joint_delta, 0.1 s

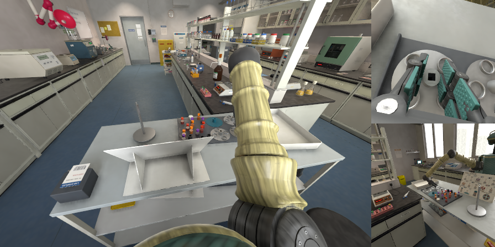R joints 127 36 -42 74 1 -88 -22, 444 -802 51, -56 41 -72, 59 81 0, 29. Torso joints 593. Base. Head -37 36. Camera 120 -56 608, 65 -49 -59, -60 -80 0

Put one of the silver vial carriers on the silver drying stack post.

R509496495503498496499489 B500500500
